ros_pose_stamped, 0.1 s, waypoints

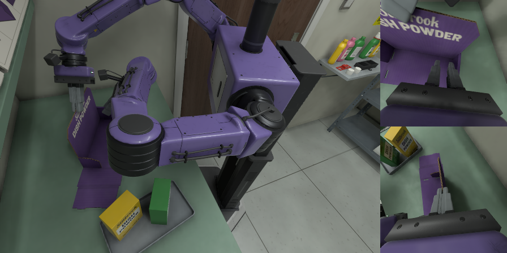R 563 96 175, -1 58 -81, 100 3 1, 2. L 506 20 102, 64 2 -76, 4 -100 0, 20. Base. Camera 278 560 616, -10 -67 -74, -99 4 10
right_pose: {position: {x: 0.5635, y: 0.0963, z: 0.1746}, orientation: {x: -0.662, y: -0.685, z: -0.215, w: 0.216}}
right_gripper: {position: 0.0018}
left_pose: {position: {x: 0.5057, y: 0.0196, z: 0.1021}, orientation: {x: -0.939, y: -0.018, z: -0.343, w: 0.005}}
left_gripper: {position: 0.0202}
base: {forward: 0.0000, left: 0.0000, turn_left: 0.000}

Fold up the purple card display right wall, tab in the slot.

right_pose: {position: {x: 0.5642, y: 0.0773, z: 0.1755}, orientation: {x: -0.662, y: -0.687, z: -0.209, w: 0.213}}
right_gripper: {position: 0.0000}
left_pose: {position: {x: 0.5037, y: 0.1040, z: 0.0970}, orientation: {x: -0.940, y: -0.019, z: -0.339, w: 0.000}}
left_gripper: {position: 0.0092}
base: {forward: -0.0001, left: 0.0000, turn_left: 0.000}
